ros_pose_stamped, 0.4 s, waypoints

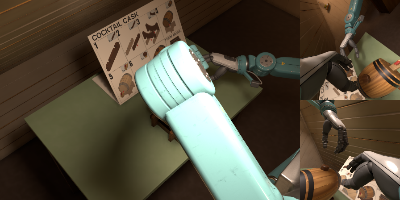R 522 -149 954, 38 67 -64, 71 23 67, 33, tips 15 23 125, 21 71 126, 4 71 125. L 503 -51 1016, 33 11 -94, -20 98 5, 47, tips 14 -16 124, 21 -77 125, 4 -78 125. Base. Camera 143 437 1705, 44 -42 -80, -68 -73 1
right_pose: {position: {x: 0.5218, y: -0.1489, z: 0.9537}, orientation: {x: -0.452, y: -0.784, z: -0.425, w: 0.000}}
right_gripper: {position: 0.0333}
right_thumb: {thumb_x: 0.0148, thumb_y: 0.0225, thumb_z: 0.1245}
right_index: {index_x: 0.0214, index_y: 0.0708, index_z: 0.1255}
right_middle: {middle_x: 0.0037, middle_y: 0.0708, middle_z: 0.1254}
left_pose: {position: {x: 0.5033, y: -0.0511, z: 1.0156}, orientation: {x: -0.094, y: 0.980, z: 0.040, w: 0.170}}
left_gripper: {position: 0.0469}
left_thumb: {thumb_x: 0.0145, thumb_y: -0.0157, thumb_z: 0.1241}
left_index: {index_x: 0.0213, index_y: -0.0774, index_z: 0.1254}
left_middle: {middle_x: 0.0036, middle_y: -0.0778, middle_z: 0.1254}
base: {forward: 0.0000, left: 0.0000, turn_left: 0.000}

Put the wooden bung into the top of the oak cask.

right_pose: {position: {x: 0.5217, y: -0.1485, z: 0.9538}, orientation: {x: -0.452, y: -0.784, z: -0.424, w: 0.000}}
right_gripper: {position: 0.0335}
right_thumb: {thumb_x: 0.0149, thumb_y: 0.0222, thumb_z: 0.1245}
right_middle: {middle_x: 0.0037, middle_y: 0.0714, middle_z: 0.1254}
left_pose: {position: {x: 0.5001, y: -0.0518, z: 1.0284}, orientation: {x: -0.094, y: 0.980, z: 0.040, w: 0.169}}
left_gripper: {position: 0.0468}
left_thumb: {thumb_x: 0.0146, thumb_y: -0.0155, thumb_z: 0.1241}
left_index: {index_x: 0.0212, index_y: -0.0781, index_z: 0.1254}
base: {forward: 0.0001, left: 0.0001, turn_left: 0.000}
